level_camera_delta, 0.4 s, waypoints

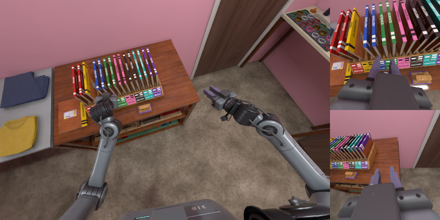R 224 533 315, -44 43 79, 87 0 49, 28. L -307 595 314, -25 67 70, 96 26 9, 28. Base. Camera 790, 0 93 36, 100 0 0

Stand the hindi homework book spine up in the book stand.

R500500500500500500500 L360530450479520536500 B500500500
